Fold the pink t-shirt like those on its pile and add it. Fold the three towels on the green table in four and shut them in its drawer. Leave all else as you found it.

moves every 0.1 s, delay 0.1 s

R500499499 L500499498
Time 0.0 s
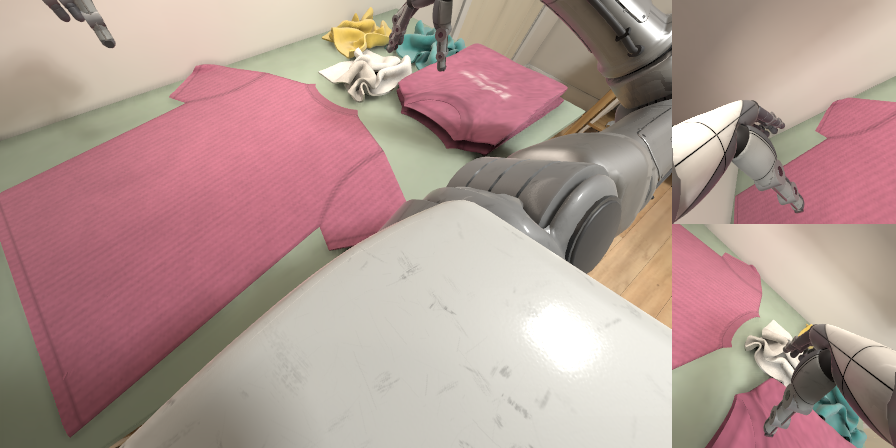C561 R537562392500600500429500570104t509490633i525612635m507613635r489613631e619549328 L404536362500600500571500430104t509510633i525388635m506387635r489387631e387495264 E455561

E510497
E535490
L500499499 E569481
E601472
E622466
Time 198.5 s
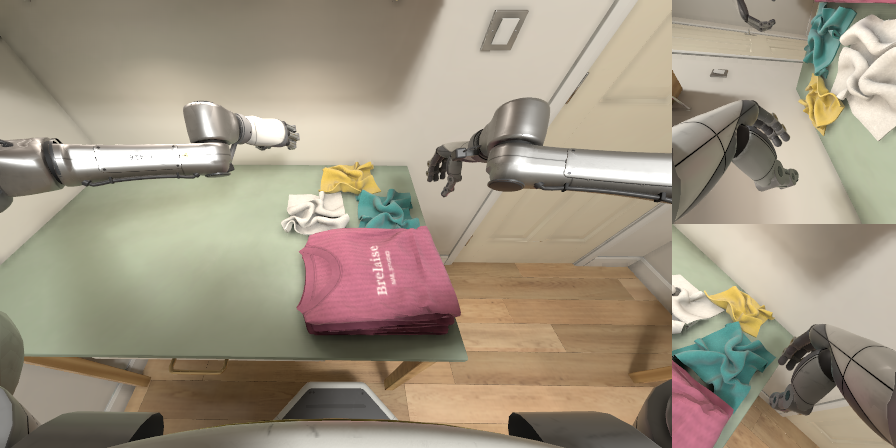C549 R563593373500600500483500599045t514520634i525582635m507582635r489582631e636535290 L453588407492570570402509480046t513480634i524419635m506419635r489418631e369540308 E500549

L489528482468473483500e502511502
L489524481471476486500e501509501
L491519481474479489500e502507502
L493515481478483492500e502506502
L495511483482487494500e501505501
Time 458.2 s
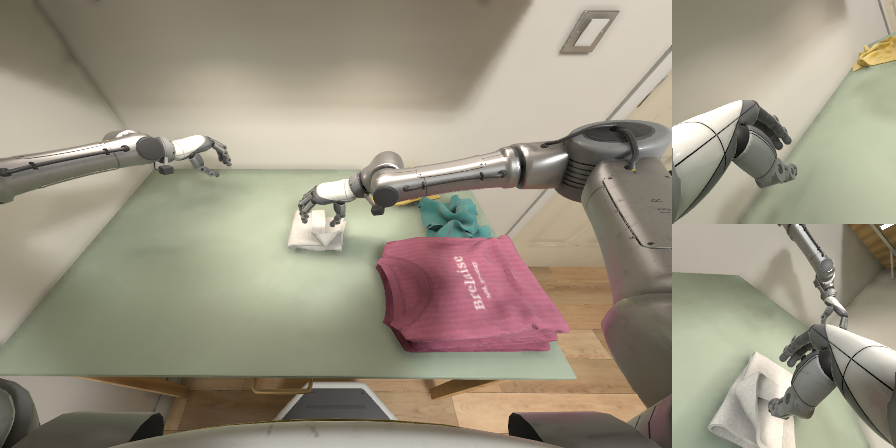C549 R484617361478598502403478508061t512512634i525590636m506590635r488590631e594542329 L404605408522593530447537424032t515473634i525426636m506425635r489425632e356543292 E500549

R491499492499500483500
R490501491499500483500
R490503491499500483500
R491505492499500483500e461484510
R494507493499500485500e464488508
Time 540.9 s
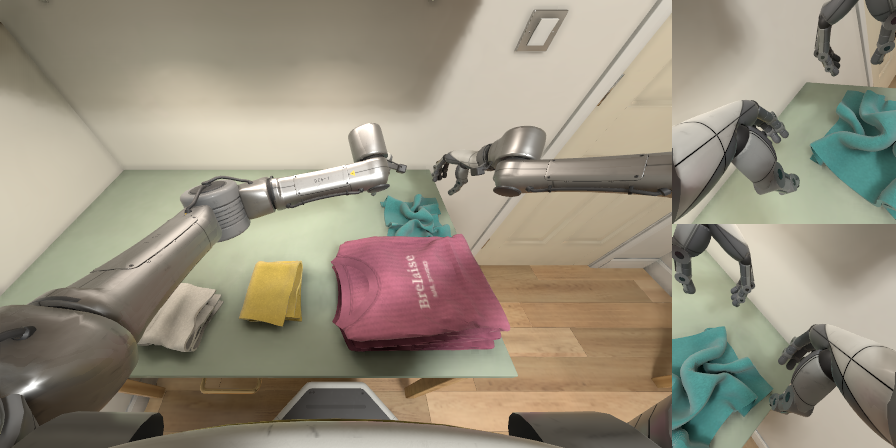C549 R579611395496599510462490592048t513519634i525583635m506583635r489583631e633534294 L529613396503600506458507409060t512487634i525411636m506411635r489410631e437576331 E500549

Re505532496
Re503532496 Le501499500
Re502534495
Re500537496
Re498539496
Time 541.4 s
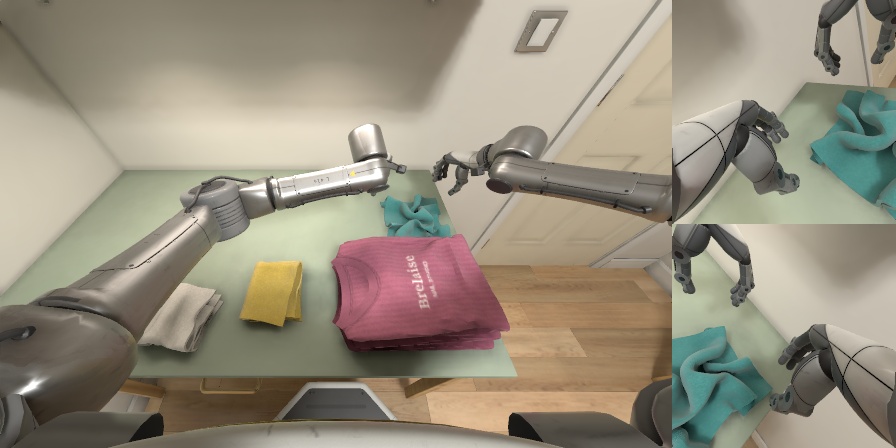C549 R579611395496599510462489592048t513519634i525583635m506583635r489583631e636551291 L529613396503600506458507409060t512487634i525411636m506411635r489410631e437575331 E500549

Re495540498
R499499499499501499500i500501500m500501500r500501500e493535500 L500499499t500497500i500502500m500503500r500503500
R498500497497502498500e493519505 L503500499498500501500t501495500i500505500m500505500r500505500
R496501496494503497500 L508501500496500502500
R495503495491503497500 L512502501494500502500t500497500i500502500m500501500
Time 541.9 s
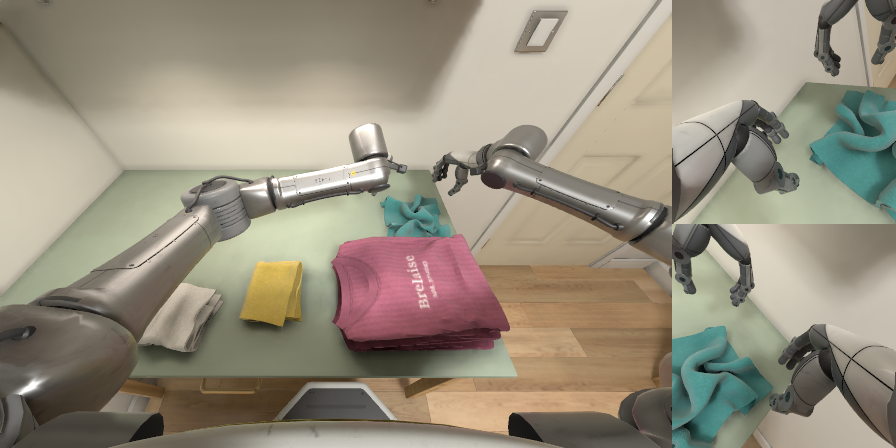C549 R579612394497600507464493593049t513519634i525583635m506584635r489584631e634563291 L530613397502600504458505409054t513484634i525414636m506414635r489414631e440574331 E500549

R495506495488504496500 L513504501493500503500t501489499i500506499m500503499r500501500
R495508495486506495500 L513508501492500504500t500499500i500501500m500501500
R495511496486506495500 L511510501492500504500t500502500
R496515498486504495500 L508513501492500504500
R496517499487502495500 L506514500493500503500
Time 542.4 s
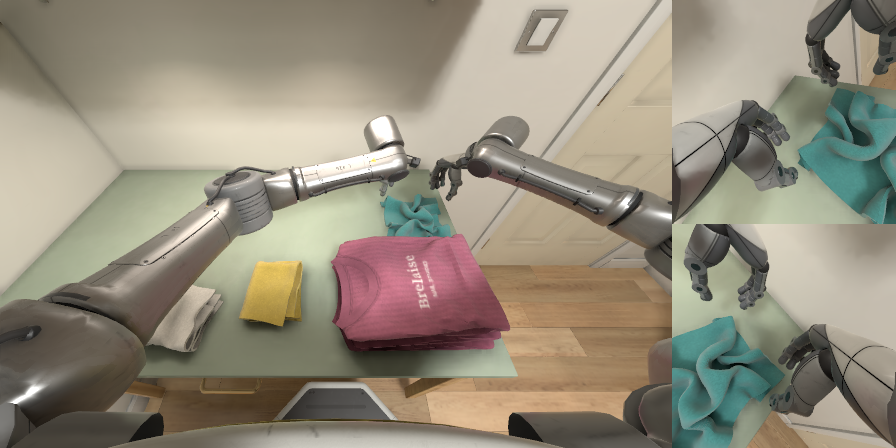C549 R577617391504599484473517595049t513518634i525583635m506584635r489584631e627562300 L536618397495599490458489410048t513481634i525417636m506416635r489415631e454570331 E500549

R497518500487501496500 L505516500494500503500
R498515498490501497500 L503513497495500502500
R498507493495500498500 L500506490
R498500487 L497500482
R499497482 L496496475e484506502
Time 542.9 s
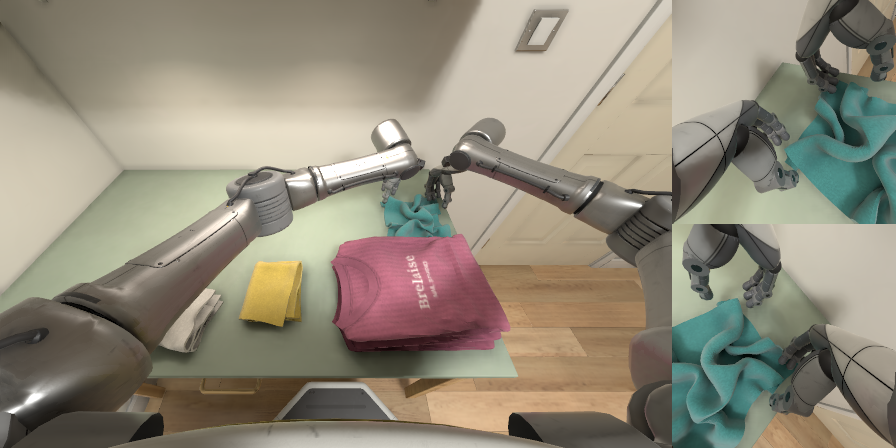C549 R576624389509594467475534591049t513518634i525583635m506584635r489584631e623563304 L538624394491598481459479411050t513482634i525417636m506416635r489415631e457571329 E500549

R500497480 L496497471
R500499480 L496499472
R499501480 L497502473
R499501480 L496503473
R499501481 L497502475
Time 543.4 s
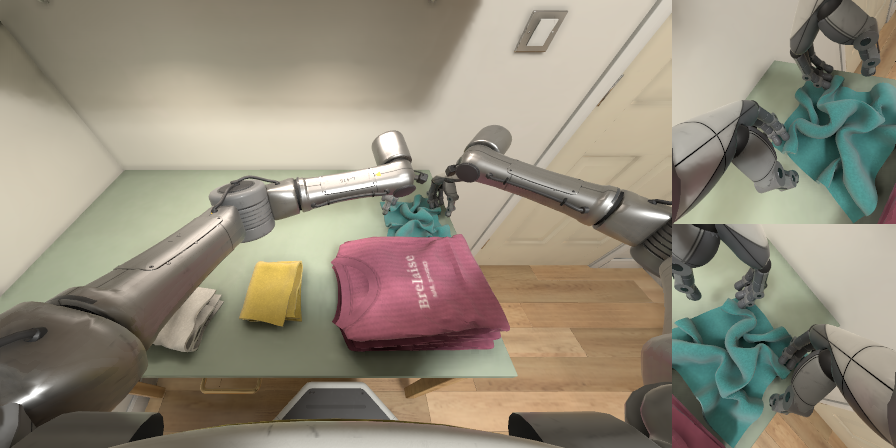C549 R577625379509594468475534591049t513518634i525583635m506584635r489584631e629563298 L537624381492598482459480411050t513482634i525417636m506416635r489415631e448577330 E500549

R500498487501500501500 L497500483501500500500
R500494493504500501500 L498495491502500500500
R500484500507500502500 L498486498503500499500
R500477504509500503500 L498478503505500497500
R501476507510500503500 L497478506506500497500e494492504
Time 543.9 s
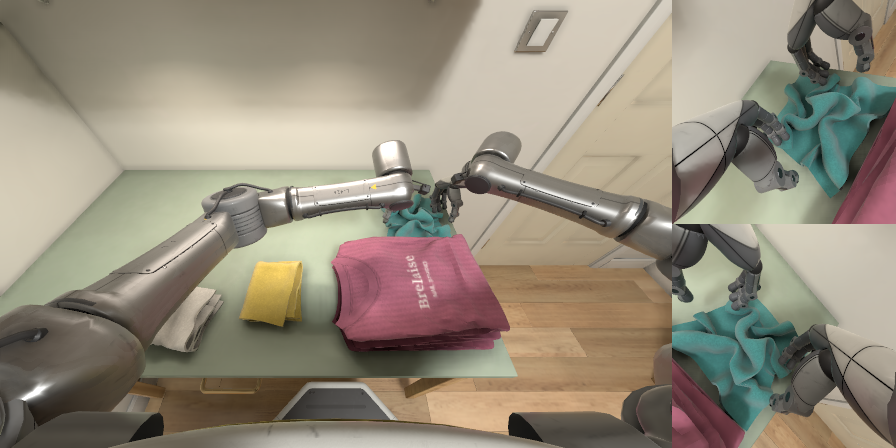C549 R577621376507597475474526593049t513518634i525583635m506584635r489584631e633561292 L536621376493599486459484410050t513482634i525417636m506416635r489415631e444577330 E500549

R502482510510500502500 L497483507505499497500e495492504
R501489512509500502500 L497489509505499498500
R502494515509500503500 L497493512505498498500
R502497517509500503500 L496495514506498498500
R503498519508500502500 L496497515506498497500
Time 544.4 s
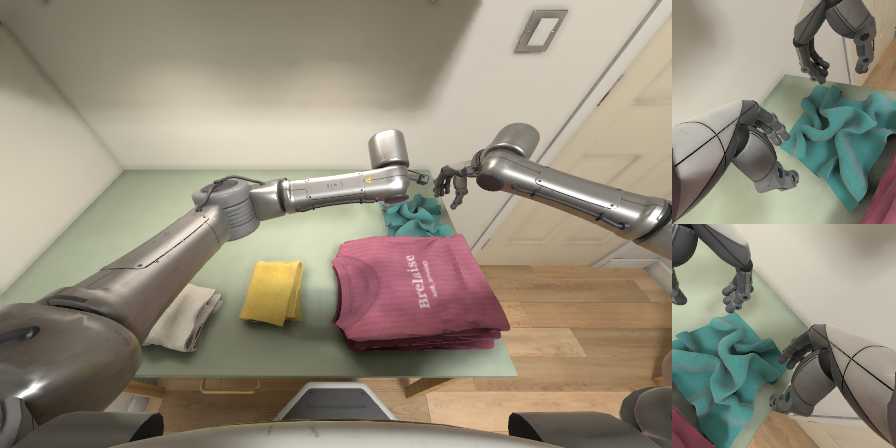C549 R578614383502600491474509596049t513518634i525583635m506584635r489584631e634562290 L535614382498600495460495408050t513482634i525417636m506416635r489415631e442575331 E500549

R502497519508500502500 L496498515505498497500
R501498517507500502500e495505506 L496498514504498498500
R502499513505501501500 L497498510503499499500
R501499509503501500500 L498498507
R500499503502500500500 L499499503501500499500
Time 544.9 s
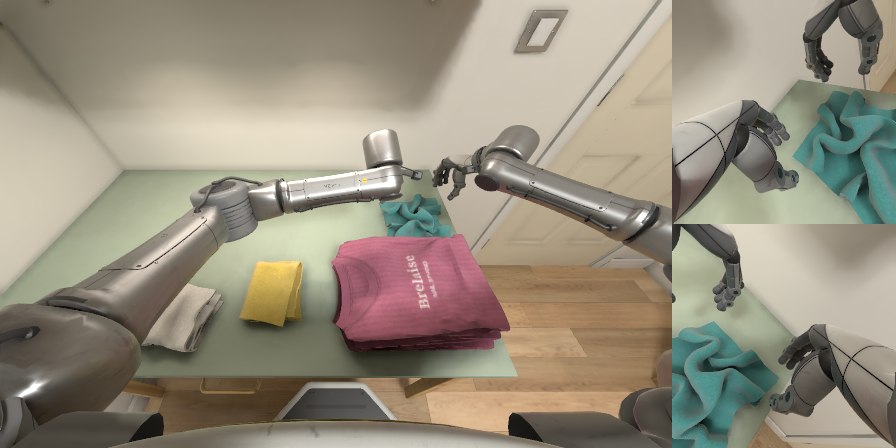C549 R579614393499600502474498597049t513518634i525583635m506584635r489584631e633564291 L534614389501600503463503407050t513482634i525417636m506416635r489415631e441575331 E500549

R499498500
hold
hold
R498503501t500502500i500497500m500498500r500498500 L500503501500498500500t500498501i500503500m500503500r500503500
R497506504t500504500i500498500m500499500r500497500 L501507503500497500500t500496500m500501500
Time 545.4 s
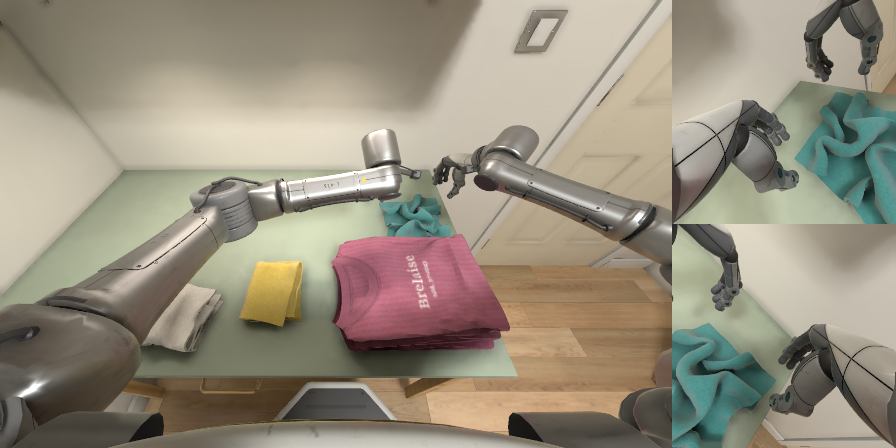C549 R579614393499600503474496596049t513518634i525583635m506584635r489584631e633564291 L534614390501600503463503407050t513482634i525417636m506416635r489415631e441576331 E500549

R496511507499501500500t501513499i500493499m500497500 L503511505500495500500t501486498i500508499m500504499
R495513509t500501500i500499500 L504513508500494500500t500498500i500501500m500501500
R494513510t500506500i500495500m500497500 L504514508499493500500
R495512509500501499500t499494501i500502501m500500501 L504513507499494501500t499506501
R496509507i500502500 L503510505500495500500
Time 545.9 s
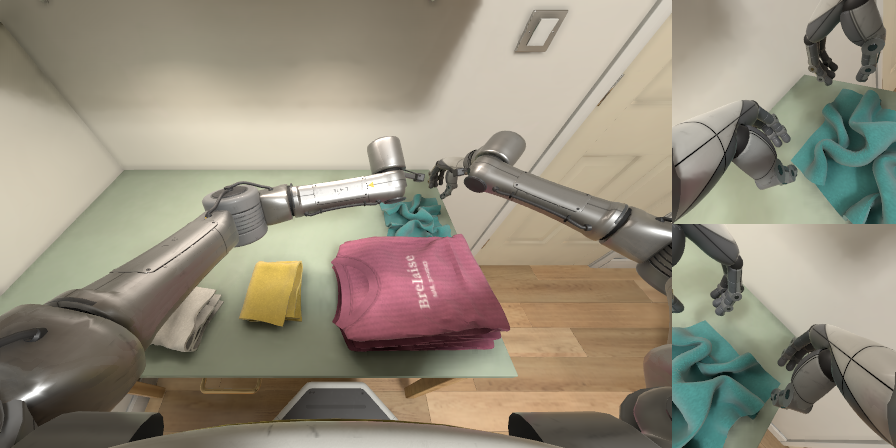C549 R577621398499600502475498597037t515526634i525578635m506580635r489581631e628569296 L536621394501600501473502404042t514477634i525420636m506419635r489418631e449578329 E500549

R497506504m500501500 L501506503501497500500
R497502501 L500503501
R498500499500500500500
hold
hold
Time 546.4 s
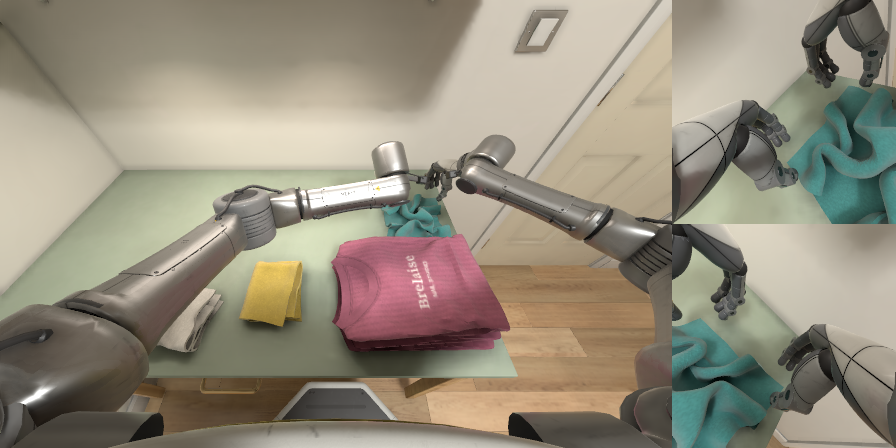C549 R576623400500600502476498597044t514521634i525581635m506581635r489581631e627571297 L537624395500600502476502403044t514479634i525420636m506419635r489418631e451579328 E500549

R499500499 L499501499
R500503499 L499503499
R500507499 L500506499
R500508499499500500500 L500508498499499500500
R499510498 L500509498
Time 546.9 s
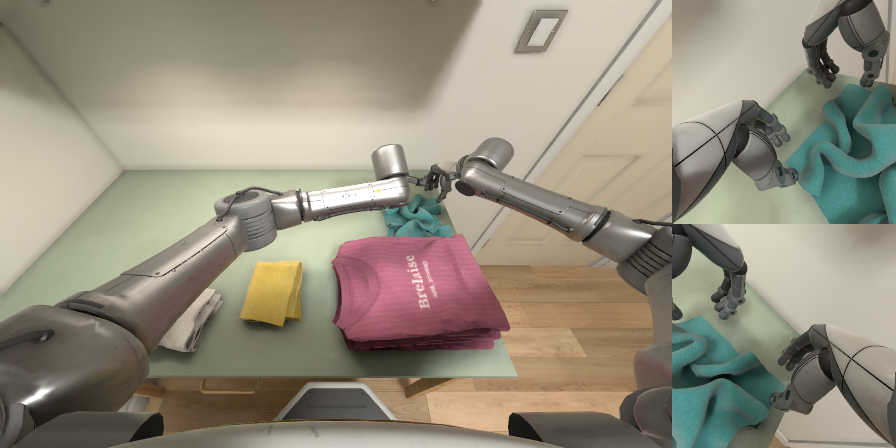C549 R577626400499600501476499597044t514521634i525581635m506581635r489581631e626572297 L537626395500600501476501403044t514479634i525420636m506419635r489418631e451580328 E500549

R499510498 L500510499
R499510498500500499500 L500509499
R499508499499500499500 L500507498500501500500
R499506499 L499505498
R499504499 L499504499499500500500
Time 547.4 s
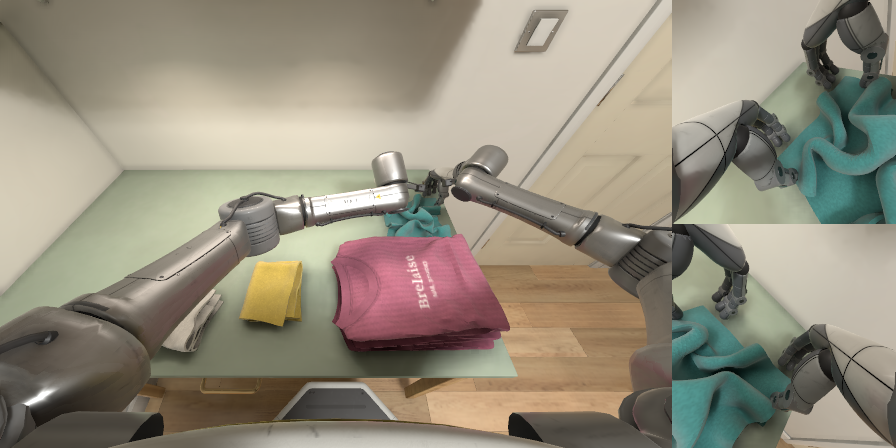C549 R577631400500600500475500597044t514521634i525581635m506581635r489581631e625575297 L538631395500600501476501403044t514479634i525420636m506419635r489418631e452582327 E500549

hold
hold
hold
Rt501504500i500497500m500497500r500497500 Lt501497500i500504500m500504500r500503500
Rt501506500i500495500m500495500r500495500 Lt501495500i500506500m500505500r500505500
R500500499m500495500 L498502499i500506500m500505500r500505500
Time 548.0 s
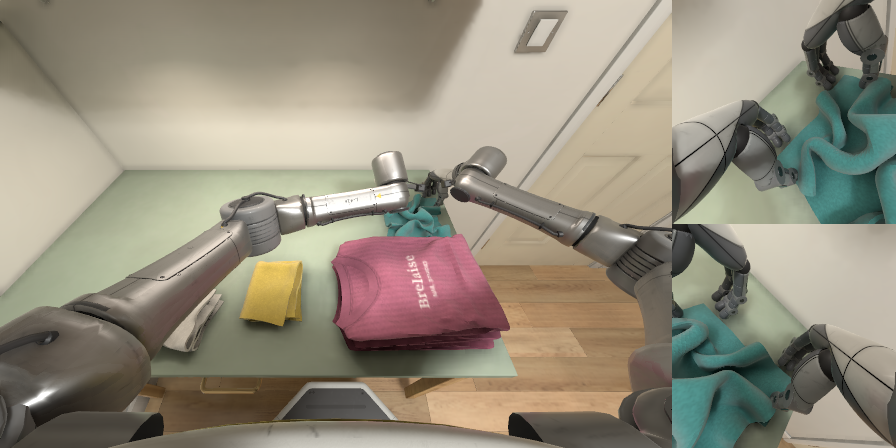C548 R577632400500600499475501597040t514522634i525578635m506579635r489579631e625575298 L538631395500600499476499403040t514479634i525423636m506422635r489421631e453582327 E500549

Ri500495500m500495500r500495500 Li500506500m500505500r500505500
Rt501506500i500495500m500495500r500495500 Lt501495500i500506500m500505500r500505500
Ri500495500m500495500 Li500506500m500505500r500505500
Rt501506500i500495500m500495500r500496500 Lt501495500i500506500m500505500r500505500
Rt501507499i500495500m500495500r500496500 Lt500499500i500506500m500505500r500505500
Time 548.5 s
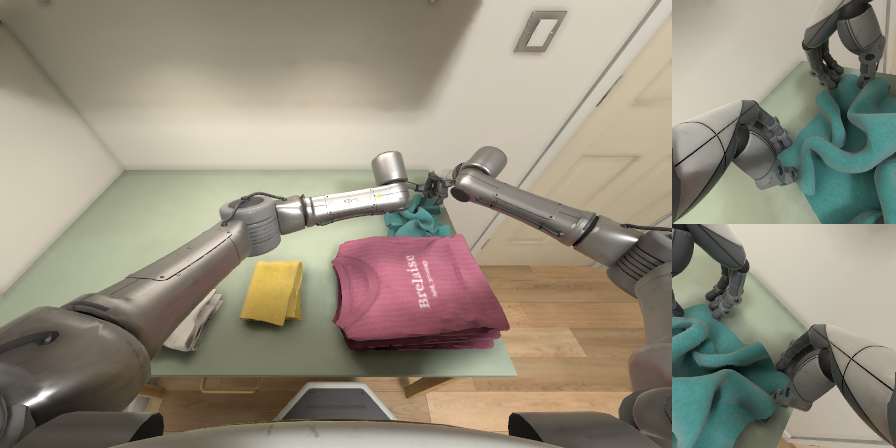C548 R577632400500600499475501597029t514525635i525571635m506571635r489572631e625575298 L538631395500600499476499403030t514477634i525432636m506430635r489429631e453582327 E500549

Rt501508499i500495500m500495500r500496500 L499503500i500506500m500505500r500505500
Ri500495500m500495500r500496500 Li500507500m500505500r500505500
Rt501506500i500495500m500495500r500496500 Li500507500m500505500r500505500
Rt501506500i500495500m500495500r500496500 Li500507500m500505500r500505500
Rt501506500i500495500m500495500r500495500 Li500507499m500506500r500505500
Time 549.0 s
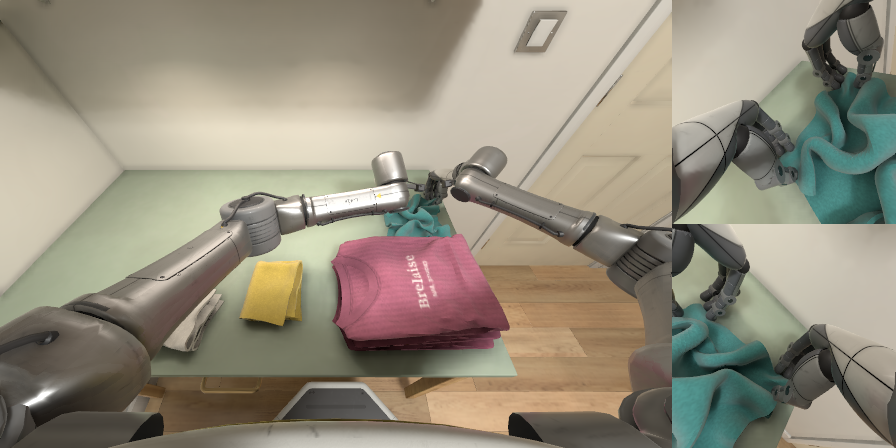C548 R577631400500600499475501597017t515530635i525563636m506563635r489566631e625575298 L538631395500600499476499403022t514478634i525441636m506437636r489436631e453582327 E500549

Rt501503499i500494500m500495500r500495500 Li500508498m500506500r500505500
Ri500494500m500494500r500495500 Lm500506500r500505500
Ri500494500m500494500r500495500 Lm500506500r500505500
R499501499i500493499m500493499r500495500 Lm500506500r500505500
Rm500492499r500495500 Lt501488499i499501500m500502499r500506500
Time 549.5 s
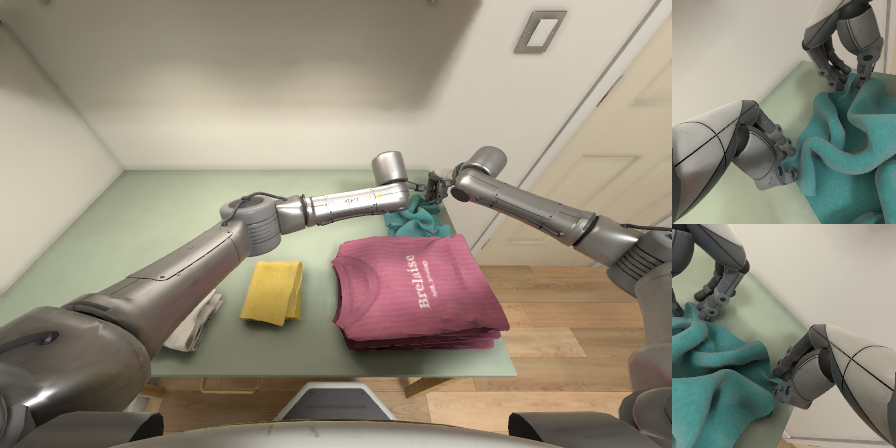C548 R577632400500600499475501597012t515529635i525557636m507558637r489559631e625575298 L538631395500600499476499403014t514478634i525449634m506446636r489443631e453582327 E500549

Rt501511498i499494498m500495498r500494500 Lt503474494i497509496m500505496
Rt503525493i497488495m499492495r500495500 Lt505461487i495516492m499508494
Rt504537486i495482491m499488492 Lt504463486i495516491m499509495
Rt504537484i495482491m499488493 Lt503468487
Rt504536484 Lt504468487m500508497
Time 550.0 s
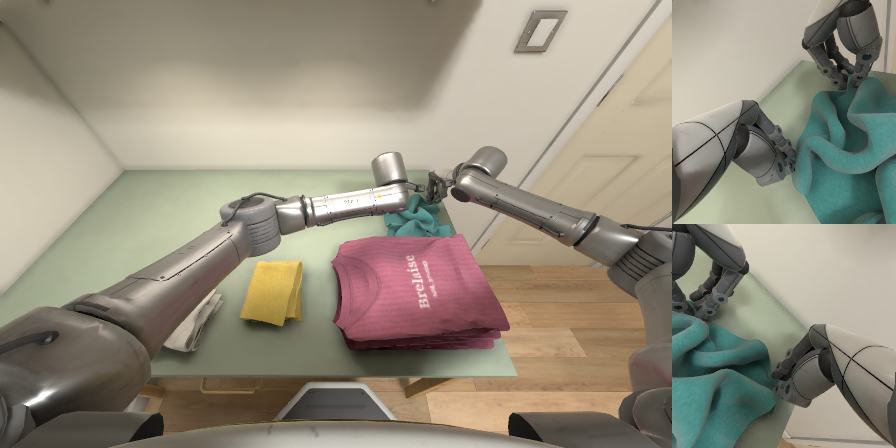C548 R577632400500600500475501597002t516535634i524551635m508556636r489552631e625575297 L538632395500600500476500403000t516466633i524452634m505450633r489449631e453582327 E500549

Rt504535485i495482491m498487494 Lt504467487m500509496
Rt504536484i495481490m498486493 Lt504467487i495515492
Rt504536484 L499501498t504467486
R499500498t505537484 Lt504467486
Rt505537484 Lt504467486i495517491
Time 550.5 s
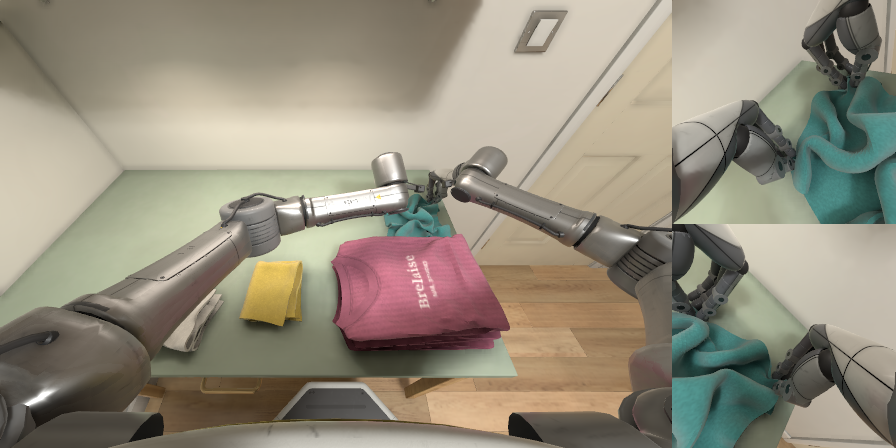C548 R577632400500600500476500597002t516535634i525551635m510556637r489551631e625575297 L538632395500600500476500403000t516465633i524451634m503451634r489450631e453582327 E500549

Rt505537484 Lt504467486
R499501498t504537484m496485492 L498501498t504467486
Rt504536484 Lt504467486e500498501
Rt504536484 Lt504467486
Rt504535484m504487493 L499501498t504467486
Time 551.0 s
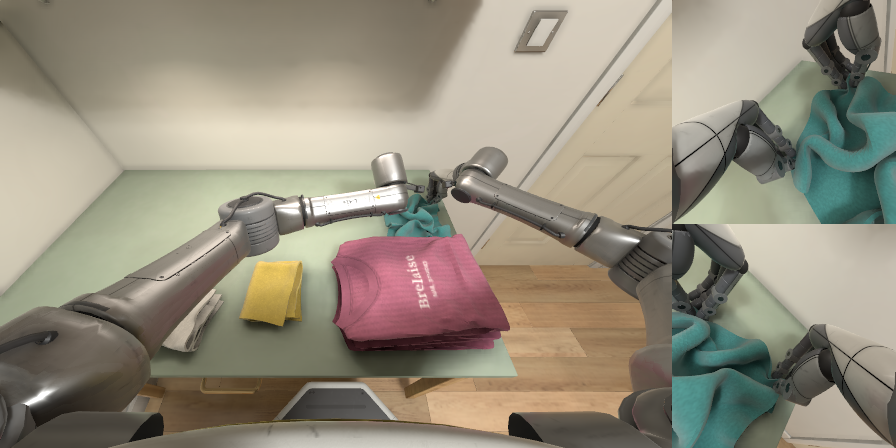C548 R577632399500600500476500597000t516537634i525552635m502553636r489549630e625575297 L537631395500600500476500403000t516464633i524450634m503450634r489450631e452582327 E500549

R499500498t504535484 Lt504467486
Rt504535484 Lt504468486
Rt504535484 L499501498t504468486
Rt504534484 Lt504468486
R499500498t504534484 Lt504468486
Rt504534484 Lt504468486
Rt504534484 L499501497t504468486
Rt504534484 Lt504468486
Rt504534484 L499501498t504468486
Rt504534484 Lt504468486
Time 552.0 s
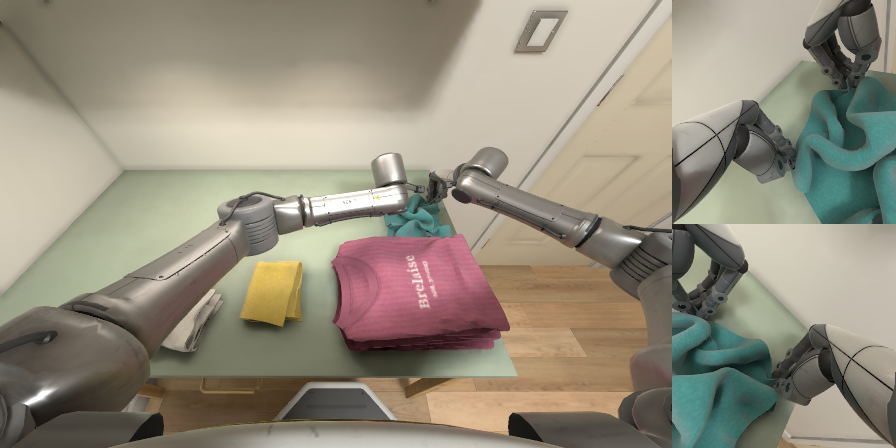C549 R577632399500600500476500597000t516538634i525552635m502553636r489549630e626575296 L537631394500600500476500403000t516464634i524450634m503450634r489450631e452582327 E500549

Rt504534484 Lt504468486
Rt504534484 Lt504468486
Rt504534484 Lt504468486
Rt504534484 Lt504468486
R499498499t504534484 L499499498501500500500t504468486
R500493499501500500500t504534484 L498494498t504468486
R500487499502500500500t504534484 L498488499502500500500t504468486
R500480498503500500500t504534484 L497481500503500500500t504468486
R500476498505500500500t504534484 L496477500504500500500t504468486
R501475499506500500500t504534484 L493475500505500500500t504468486
